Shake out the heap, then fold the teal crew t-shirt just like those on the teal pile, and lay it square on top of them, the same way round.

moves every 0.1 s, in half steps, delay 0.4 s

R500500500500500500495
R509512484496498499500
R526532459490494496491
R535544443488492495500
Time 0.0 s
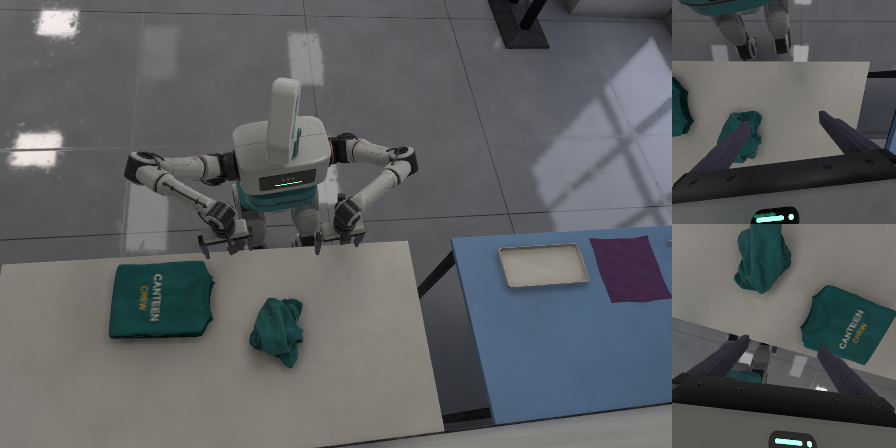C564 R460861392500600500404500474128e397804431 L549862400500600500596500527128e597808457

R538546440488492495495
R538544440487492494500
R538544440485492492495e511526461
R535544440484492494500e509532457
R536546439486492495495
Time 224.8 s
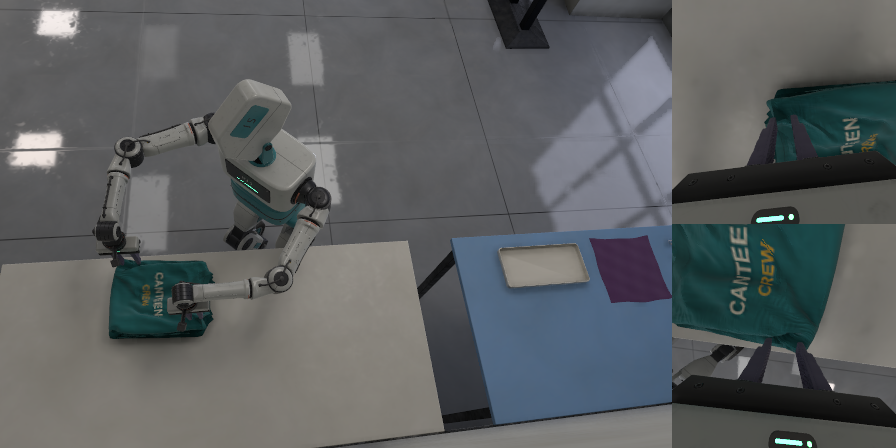C564 R366918399500600500401500488046e368851474 L430921351500600500401500487026e502866370

R500518500 L501522501
hold
R499502499
hold
hold
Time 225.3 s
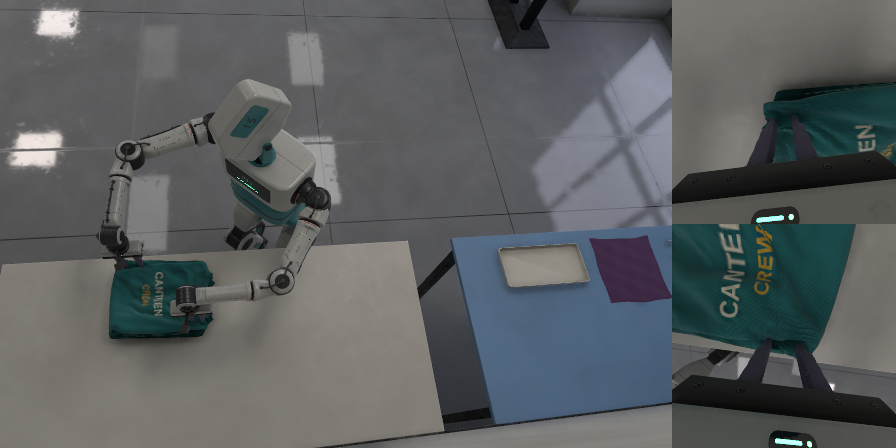C564 R366926400500600500401500488046e367854474 L430929352499600500401499487026e503870370

hold
R499502499
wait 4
R500486497 L503500500
R500472497e503478497 L503488500501500496500
R500466497501498499500 L503480500
R500466500 L501476501
R504470498 L503472500
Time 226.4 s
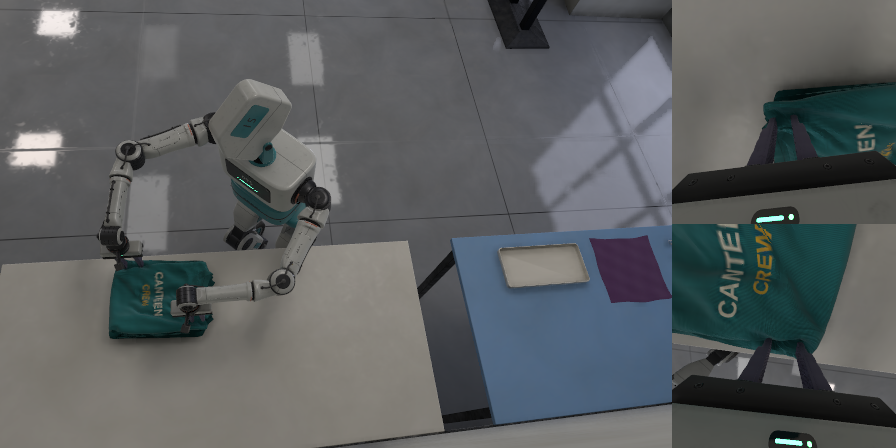C564 R365926400500600500401500488046e367854474 L430928352499600500401499487026e503870370

R510474498 L504470498500500497500
R520478496 L507468498
R529484494 L510466501
R536488492 L514464499
R539492492 L515464498
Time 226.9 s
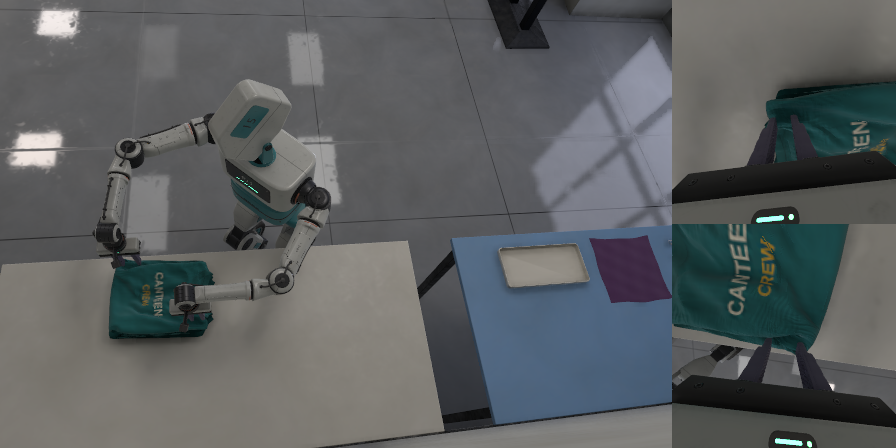C564 R366917399501600501401501487046e368849473 L431922351501600500401501487026e502866370

R539496492 L514464499
R539498492 L516464501500500500508e515470492
R539500492e505502494 L517464499e521462492
R539504492e507496490 L520468499500500500516e522464496
R536510492500500500500e508496488 L521470500e521466495
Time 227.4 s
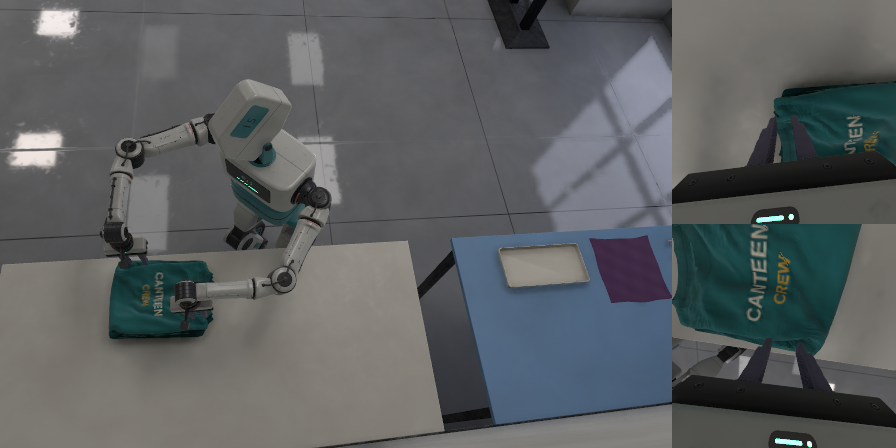C564 R375914397500600501401500487046e370848471 L434913351501600500401501487026e505862369

R536512492 L523470502503500500508e521468495
R534516493 L524468500e525474496
R529520494 L526468501500500500510e525476496
R521528497 L528470501e527468497
R513534498 L530468503500500500510e531462498
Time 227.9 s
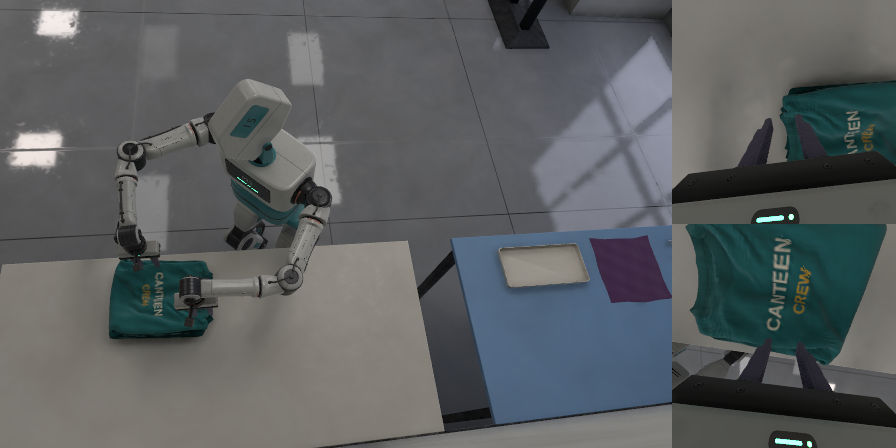C564 R386915395500600501401500487046e372848468 L439904351501600500401501487049e511852367

R504540498 L531466504e528466499
R501540499 L529468504e528468501
R500526500 L519482503e520478502
hold
L500500500
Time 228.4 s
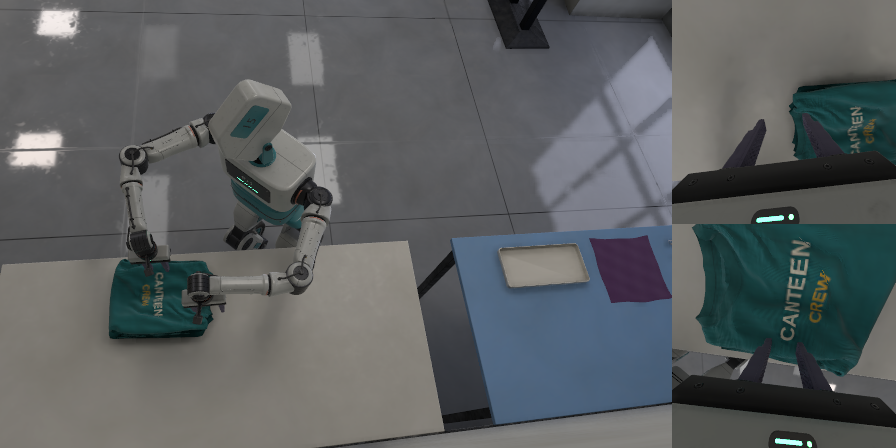C564 R392922394500600501401500487046e373851466 L447895352501600500401501487070e519844366

hold
hold
hold
R500480500 L519488503500500500505
R500456500 L539478508500500500510
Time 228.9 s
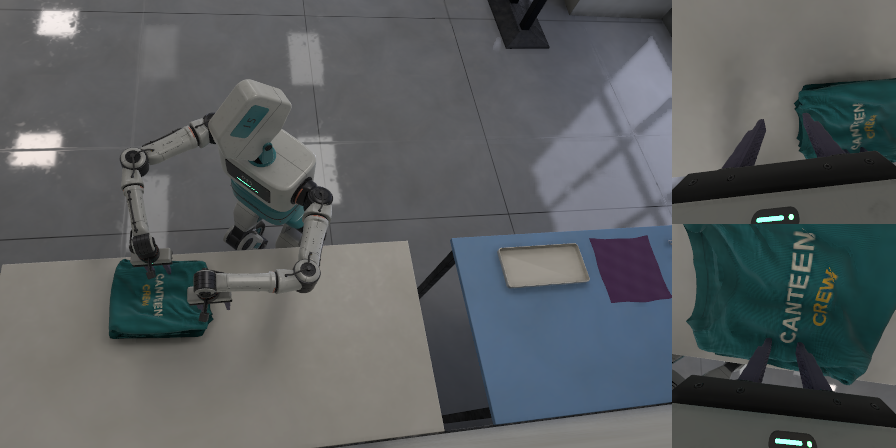C564 R392926394500600501401500487046e373853466 L450891352501600500401501487070e522841366

R499448499 L546474509e548484500
R495452493497500500500 L547476510500500500512e550476504
R490462481492502500500 L546480512
R486474471487504499500 L547486513
R481480461484506499500 L549488512
R479484457483506498500 L549490512500500500504
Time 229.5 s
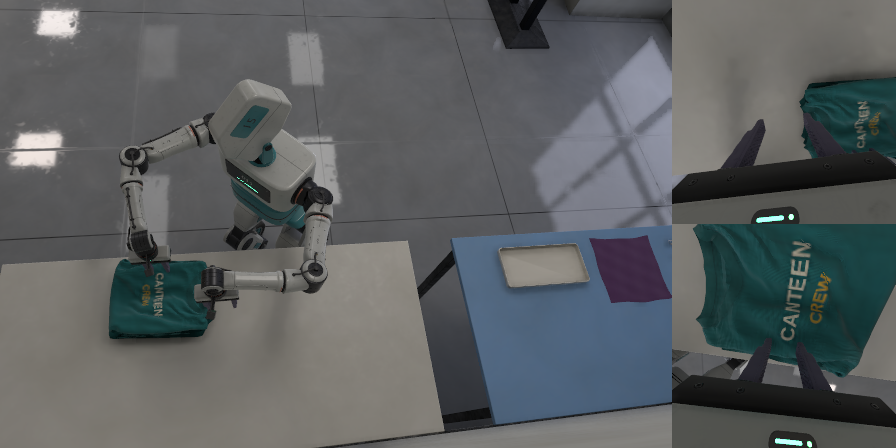C564 R391918393500600500401500487046e373848466 L458887354501600500401500487082e531837366

R479488457483506498500 L547490513e547494507
R478488459483506498500 L547490513e547482513
R479486457483506498500 L547492513
R479486457483506501500 L547492513501500499504
R481490456483504501500e503498497 L549492512
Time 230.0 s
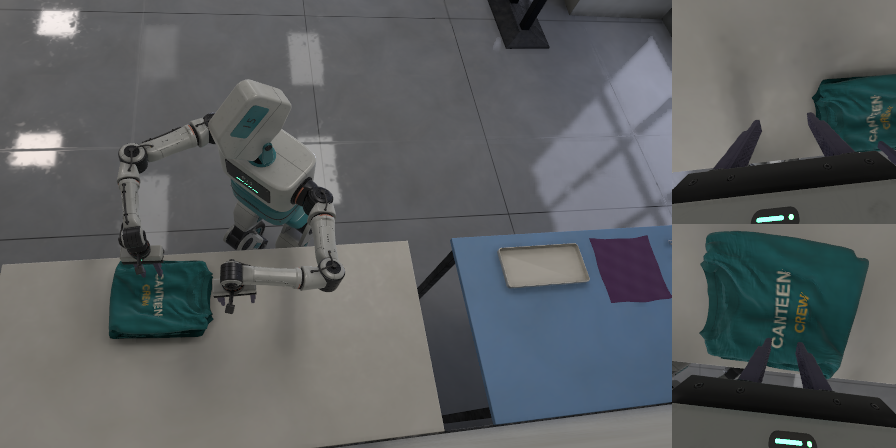C564 R387911384501599487400500491046e373848467 L472883357500600499401500487086e544837368

R479492454484504499500e504500498 L550492513
R479496454484506499500e505508491 L550494516
R483502453483506501500e505508491 L550498516
R485508451483506501500 L552500514
R482508451483506501500 L552500514
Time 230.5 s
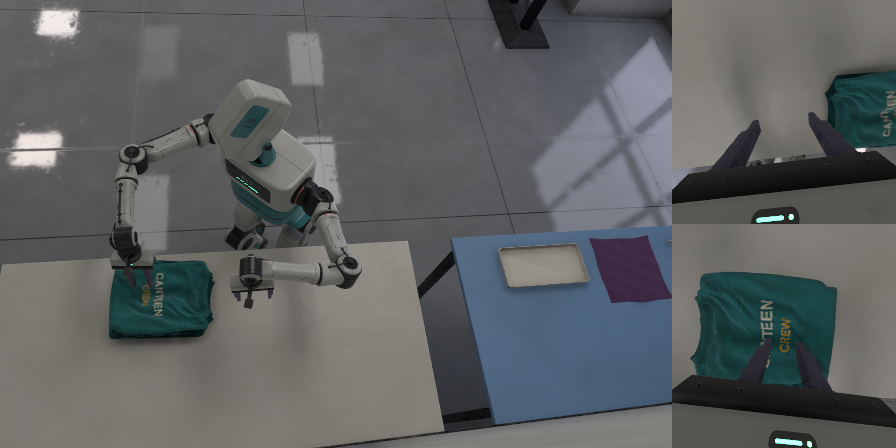C564 R381908372501596472400500496046e374848466 L485881361501600500401501487090e557836371

R482508449483506501500 L553500516
R483510450483506501500 L553500516
R483508450483504501500 L552500514
R483508450485504502500 L550498516
R483514456486506501500 L550500516
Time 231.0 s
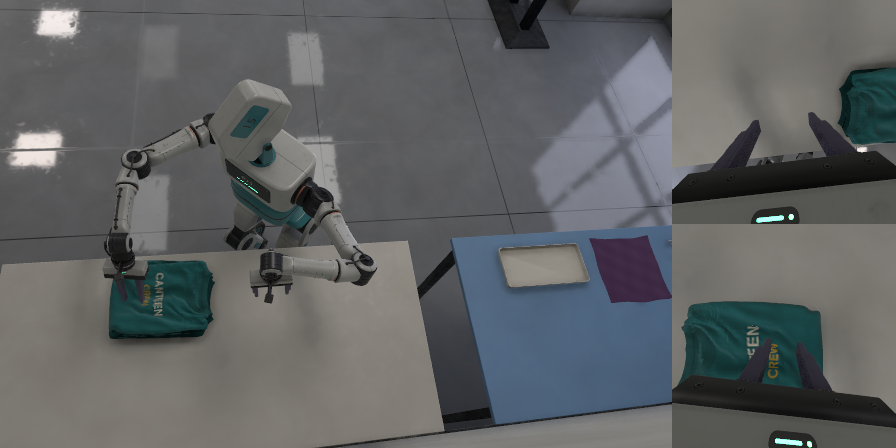C564 R376909359499591458400500502046e376852462 L499880365500600500401500487090e570841376

R487520461486506501500 L549500514
R490530472489504501500 L543500512e537508528
R495540485 L539500511e534496531
R497548495 L533498511e531498528
R500550497 L530500508e525498526
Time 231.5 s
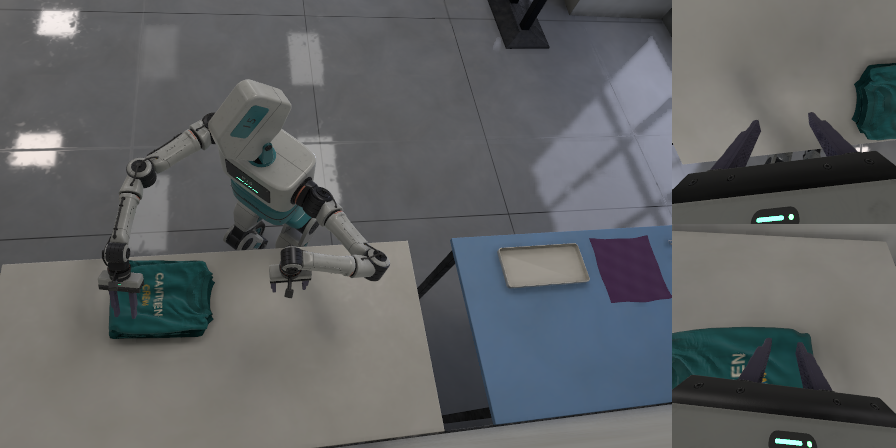C564 R372912346496584446400500507046e380858457 L514880370500600500401500487090e581846382

R500536500 L519500506e518502516
L507500504e506502505
Le501498501
L500500497500500500500
hold
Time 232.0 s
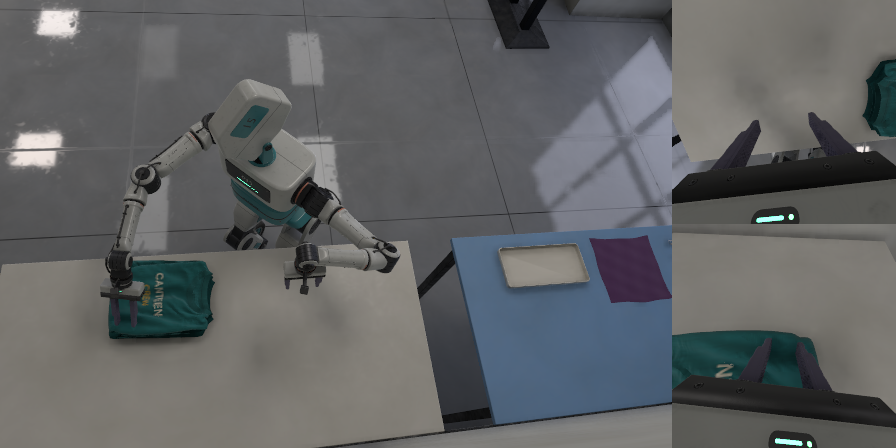C564 R371924343496582443400500508046e382864456 L523880372500600500401500487090e588846389

hold
hold
hold
hold
hold
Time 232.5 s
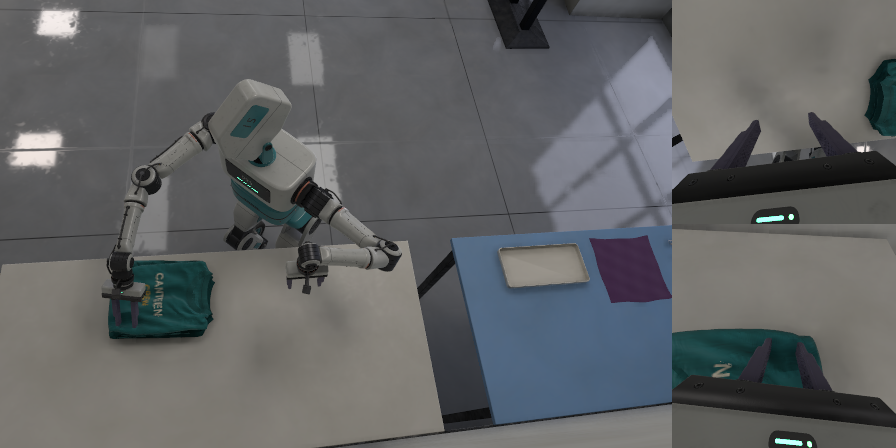C564 R371924343495582442400500508046e382864456 L523880372500600500401500487090e588846389

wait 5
R499506499
R499508499
R500510500
R500512500
R500514500503500500500
R501514501 L500500500
R501516501
R499518501
R500500500
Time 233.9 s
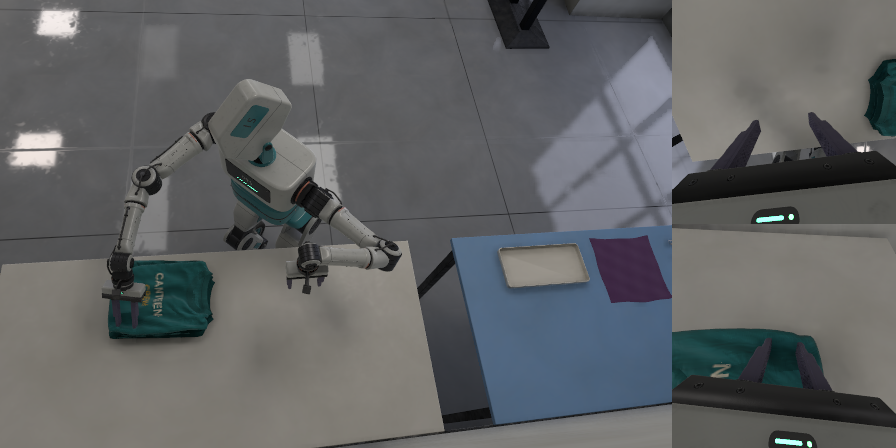C564 R370926342495582442400500508046e383865455 L524880373500600500401500487090e588846389

hold
hold
hold
hold
hold
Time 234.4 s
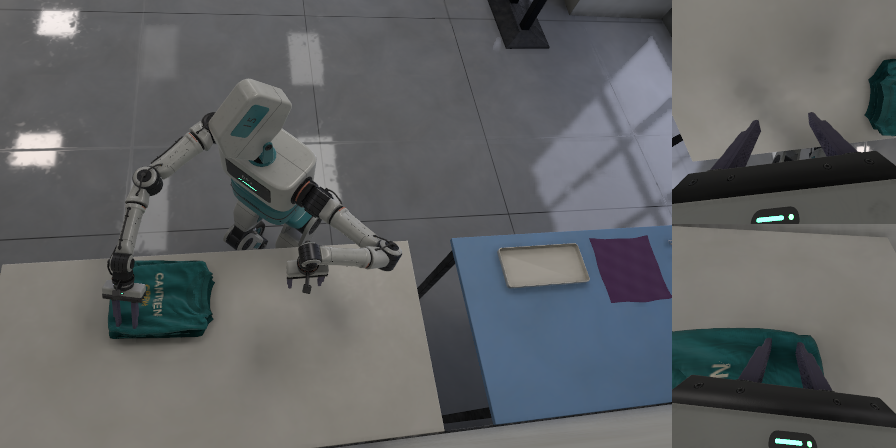C564 R370925342495582443400500508046e383864455 L524880373500600500401500487090e588846389

hold
R501490501
R500476503
R499468501
R503464500
R506468500
R508472500499500499500
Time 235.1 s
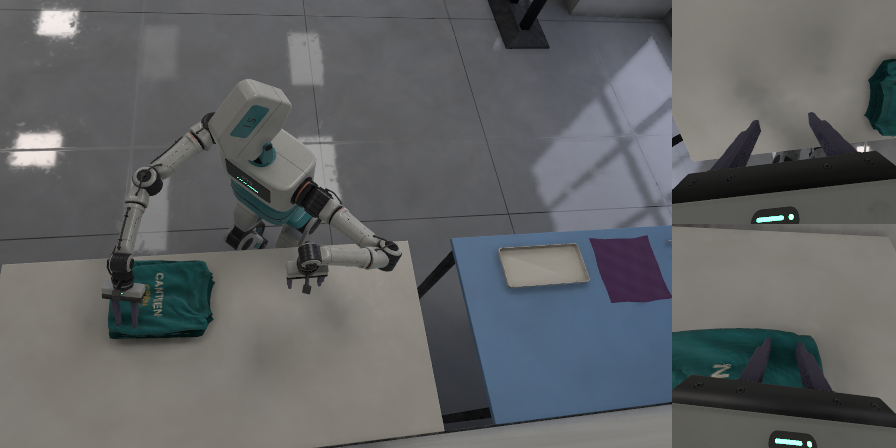C564 R371924343495582443400500508046e382863456 L524880373500600500401500487090e588846389

R518478500
R527484503
R533488503
R537492501
R540494501
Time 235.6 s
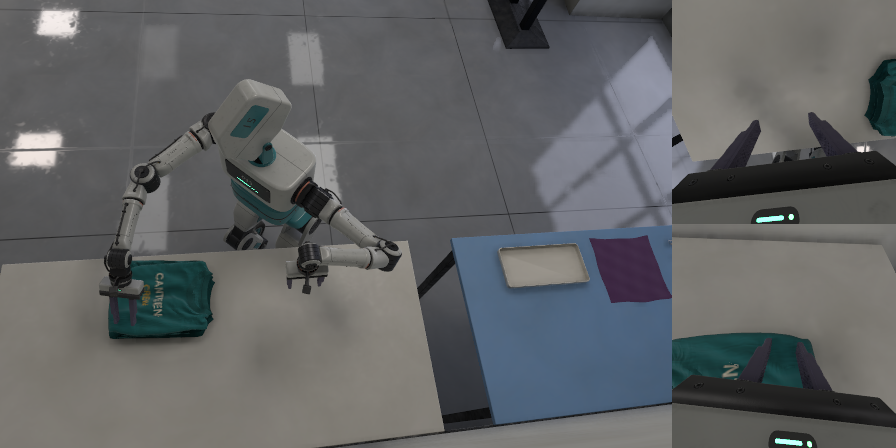C564 R372915343496582443400501508046e381860457 L524880372501600500401500487090e588846389

R540496501500498500500
R538500502503494500500e508490494
R538506502508492500500
R541508502508492500500
R541510502507490498500
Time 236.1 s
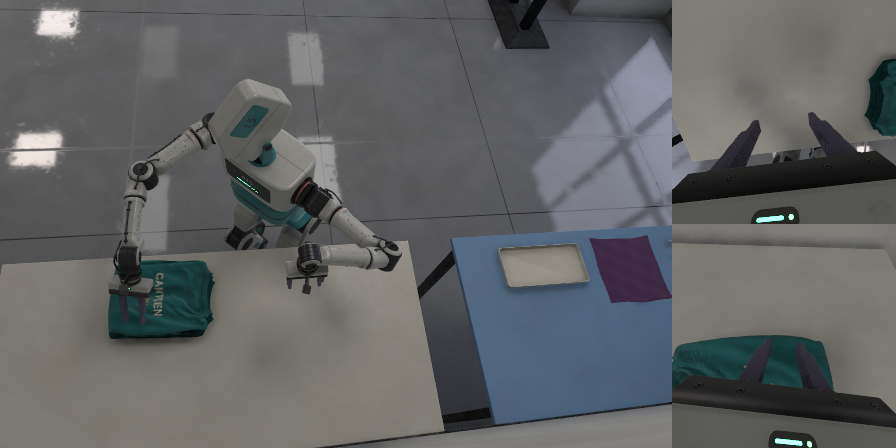C564 R382913343496582443400500508046e381858457 L524880372501600500401501487090e588846389

R534516504507490498500
R530522503507492501500
R521528500504496501500
R513534501
R504540501
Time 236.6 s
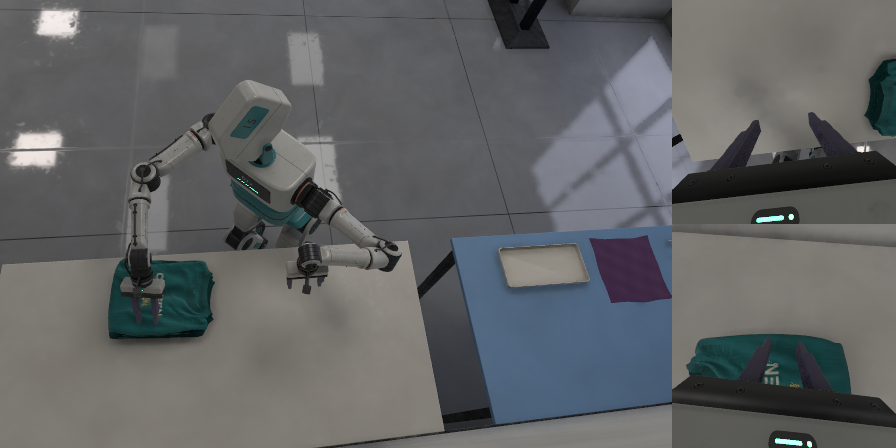C564 R393915344500585448400501500046e384857454 L524880373501600500401500487090e588846389

R501540501
R500526500
hold
hold
hold
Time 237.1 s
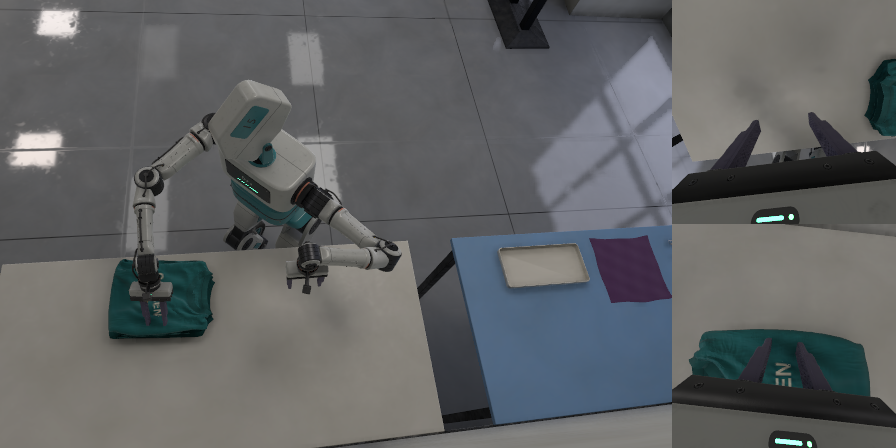C564 R397924344501587450400500498046e386862452 L523880373501600500401500487090e588846389

hold
R500496500
R500476500
R499454499e500468497
R499442501e497466500
R498442509503498500511e496472504
R494446522508498500500e497466503
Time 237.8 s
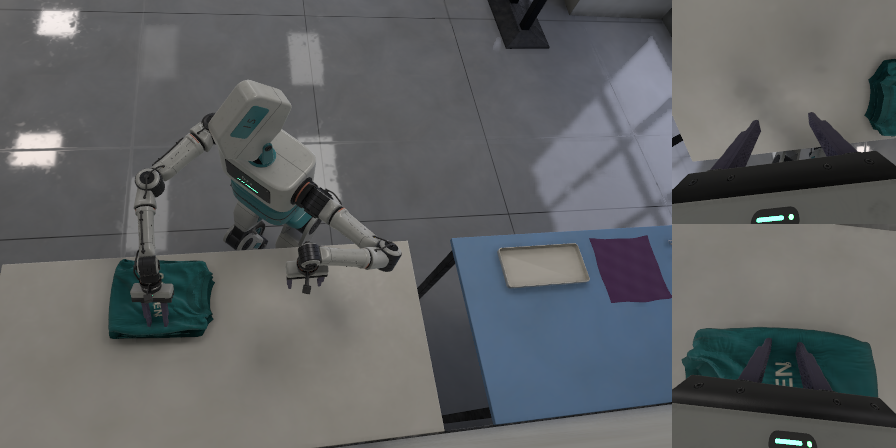C564 R397925344501587450400500498046e386861453 L524880373501600500401500487090e588846389

R492446530513498501522
R492448539517496502500
R491448543518496500512
R491452546518496500500
R490450547518496500511
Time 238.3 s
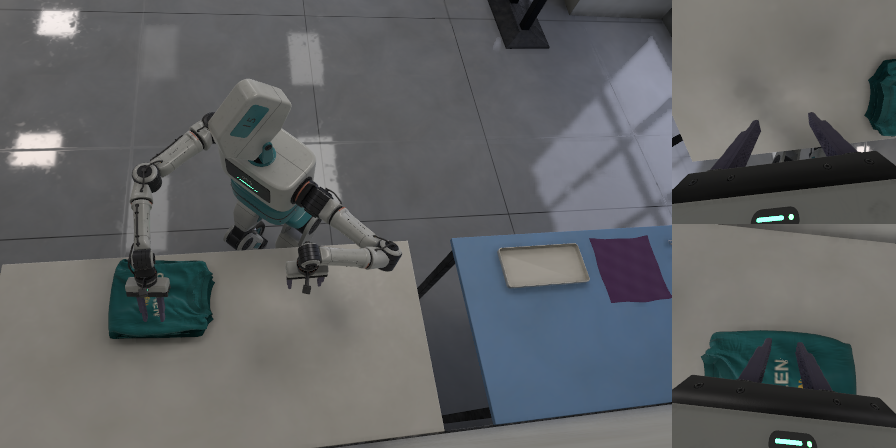C564 R396910347502589453400500497058e385852453 L523880373501600500401501487090e588846389

R490450547518498500500
R490454547517498502509
R490456550517496502500
R489456552517496502510
R489460554518496500500
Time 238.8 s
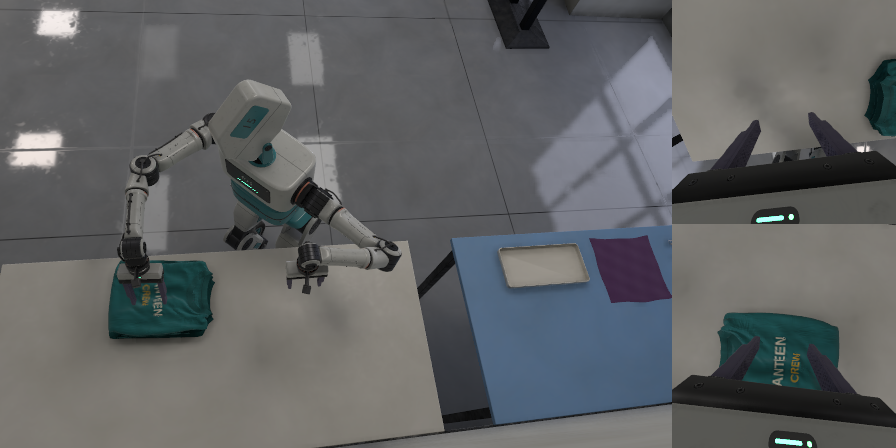C564 R393895360502595469400500493090e385843455 L524880372501600500401500487090e588846389

R490462556518496500509
R490462556517498502500e499470510
R490460556517498502510e502468510
R490460556517496502500
R490464550517496502500
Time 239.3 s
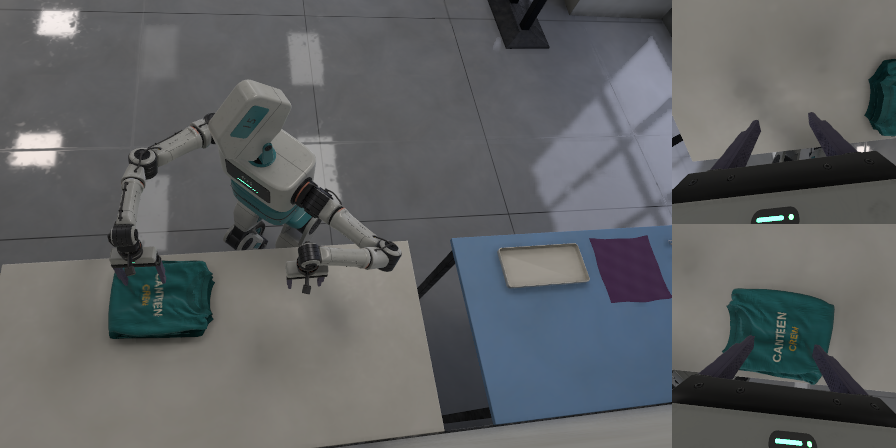C564 R390883374502599485401500490118e385836457 L524880373501600500401500487090e588846389

R495478530
R499492510
hold
hold
hold
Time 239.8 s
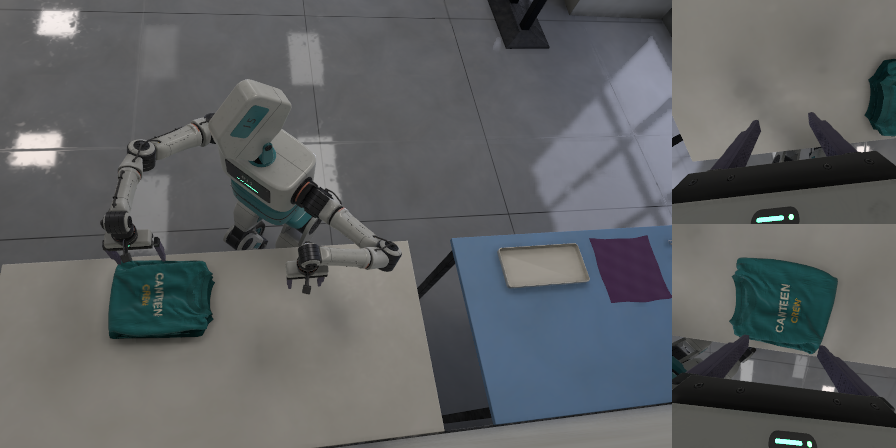C564 R387873388500600499401500487128e385830460 L524880373501600500401501487090e588846389

hold
hold
hold
hold
hold
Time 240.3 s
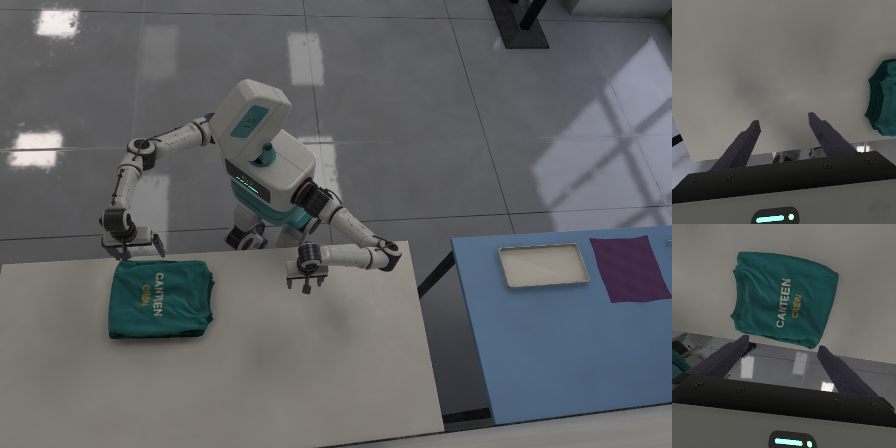C564 R387872389500600500401500487128e385830460 L524880373500600500401500487090e588846389

hold
hold
hold
hold
hold
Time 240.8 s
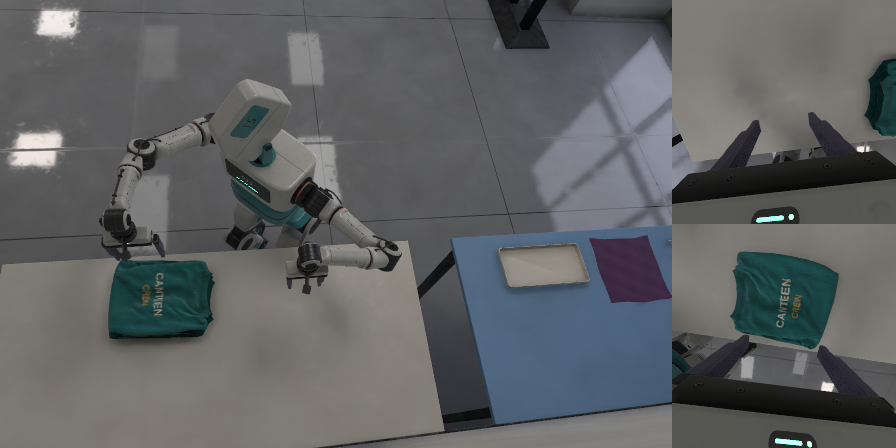C564 R387873389500600500401500487128e385830460 L524880373501600500401500487090e588846389

done
